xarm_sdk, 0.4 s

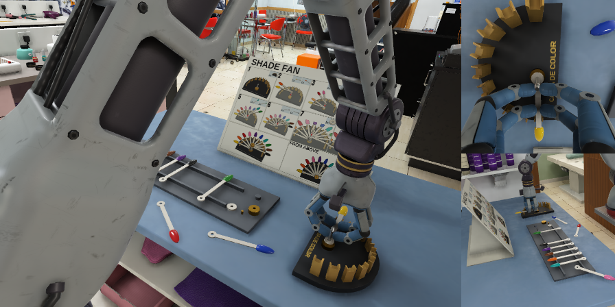R 774 -166 24, 0 0 -100, 0 100 0, 4, tips 18 -10 130, 18 10 130, -18 10 130, -18 -10 130. Base. Camera 267 -215 437, 76 45 -48, 54 -84 6
arm.set_servo_cartesian([774.2, -166.4, 24.2, -180.0, 0.3, -179.7])
arm.set_gripper_position(24)
arm.move_thumb(18.4, -9.7, 129.8)
arm.move_index(18.4, 9.8, 130.0)
arm.move_middle(-18.4, 9.8, 130.2)
arm.move_ring(-18.4, -10.1, 130.2)
base.move(0.0, 0.0, 0.0)

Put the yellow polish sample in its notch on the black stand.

arm.set_servo_cartesian([774.2, -166.4, 19.2, -180.0, 0.3, -179.7])
arm.set_gripper_position(0)
arm.move_thumb(18.4, 1.7, 122.2)
arm.move_index(18.4, -9.2, 116.1)
arm.move_middle(-18.4, -9.7, 116.7)
arm.move_ring(-18.4, 9.4, 116.7)
